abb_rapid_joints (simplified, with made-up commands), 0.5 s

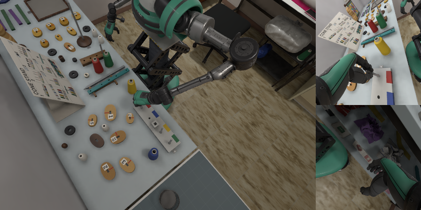R joints -53 12 26 121 42 -54 -37, 114 -367 624, -34 -8 -94, 91 25 -35, 60, tips 15 9 124, 21 84 125, 4 85 125, -12 85 122, -28 86 109. L joints 43 106 -63 126 126 -35 -65, 347 317 863, 4 -2 -100, -49 87 -4, 0, tips 15 -40 125, 24 -52 125, 7 -56 125, -10 -42 58, -22 -41 52. Torso joints 239. Base. Camera 566 634 1698, -30 -28 -91, -79 61 7
T_ROB_R: MoveAbsJ [-53.1,11.5,26.1,120.8,42.2,-53.7,-37.5], v10, fine, tool0;
T_ROB_R: g_MoveTo 60.2;
T_ROB_R: Set_thumb [15.1,9.3,124.5];
T_ROB_R: Set_index [21.0,84.3,125.5];
T_ROB_R: Set_middle [4.1,84.6,125.4];
T_ROB_R: Set_ring [-12.4,85.0,121.7];
T_ROB_R: Set_little [-27.9,86.4,109.1];
T_ROB_L: MoveAbsJ [43.4,106.4,-62.5,125.6,126.0,-34.5,-65.0], v10, fine, tool0;
T_ROB_L: g_MoveTo 0.0;
T_ROB_L: Set_thumb [15.3,-39.6,124.6];
T_ROB_L: Set_index [24.1,-52.3,125.1];
T_ROB_L: Set_middle [6.9,-55.6,125.4];
T_ROB_L: Set_ring [-10.1,-42.0,57.8];
T_ROB_L: Set_little [-22.0,-40.8,52.2];
Set_torso [238.8];
Set_base [0.0,0.0,0.0];

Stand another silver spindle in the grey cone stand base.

T_ROB_R: g_MoveTo 60.1;
T_ROB_R: Set_thumb [15.2,9.8,124.5];
T_ROB_R: Set_index [21.0,84.9,125.5];
T_ROB_R: Set_middle [4.0,84.6,125.3];
T_ROB_R: Set_ring [-12.4,84.5,121.7];
T_ROB_L: MoveAbsJ [42.7,105.3,-63.3,124.9,125.5,-33.5,-65.5], v30, fine, tool0;
T_ROB_L: Set_thumb [14.6,-46.6,122.4];
T_ROB_L: Set_index [22.7,-49.7,124.4];
T_ROB_L: Set_middle [6.4,-49.8,122.6];
T_ROB_L: Set_ring [-10.2,-42.1,57.7];
T_ROB_L: Set_little [-21.7,-40.8,52.1];
Set_base [0.1,-0.1,0.0];
